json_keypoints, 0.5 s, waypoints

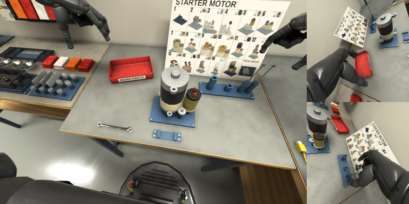R 489 -280 1041, -2 4 -100, 67 75 2, 51, tips 15 1 124, 15 90 125, 6 44 74, -10 41 66, -22 39 60. L 458 277 1064, 0 -1 -100, -57 82 -1, 94, tips 15 8 124, 24 -101 125, 6 -102 125, -10 -41 66, -21 -39 59. Base. Camera 139 14 1266, 53 12 -84, 17 -98 -3
{"right": {"points": [491.2, -284.4, 1160.6, 465.7, -306.0, 1040.0, 512.8, -253.3, 1041.3], "thumb": [15.4, 1.0, 124.2], "index": [15.2, 89.9, 125.4], "middle": [6.1, 43.5, 74.5], "ring": [-9.6, 40.7, 65.6], "little": [-21.7, 38.7, 59.8]}, "left": {"points": [457.7, 277.4, 1184.3, 425.6, 323.6, 1063.9, 490.7, 229.6, 1064.8], "thumb": [14.9, 7.8, 124.2], "index": [24.0, -101.4, 125.4], "middle": [6.1, -101.6, 125.1], "ring": [-9.6, -40.7, 66.1], "little": [-20.9, -39.5, 59.4]}, "base": [0.0, 0.0, 0.000]}

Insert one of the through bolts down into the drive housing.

{"right": {"points": [538.9, -308.5, 1114.3, 518.9, -304.7, 994.4, 552.6, -282.3, 996.3], "thumb": [16.8, 24.8, 106.3], "index": [16.4, 68.7, 107.1], "ring": [-10.0, 40.7, 65.2], "little": [-21.5, 38.7, 59.8]}, "left": {"thumb": [14.9, 7.7, 124.3], "index": [23.9, -100.9, 125.3], "middle": [6.1, -101.8, 125.1], "ring": [-9.6, -40.8, 66.2], "little": [-20.7, -39.5, 59.4]}, "base": [0.1, 0.0, 0.000]}
